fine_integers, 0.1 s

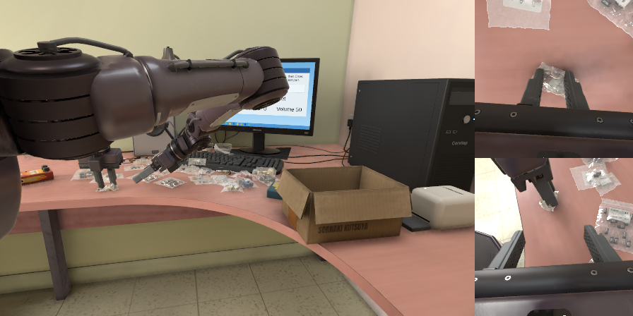R 566 -176 55, 11 81 -57, 99 -14 0, 80. L 578 -61 16, 24 -1 -97, -3 -100 0, 27. Camera -236 -384 321, 96 -10 -26, -10 -99 1
56643,-17640,5464,-17740,-15431,-9240,7984,57771,-6120,1591,31161,-531,3852,2718

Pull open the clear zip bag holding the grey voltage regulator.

56651,-17657,5450,-17742,-15428,-9237,7984,57763,-6086,1315,31158,-517,3821,2719
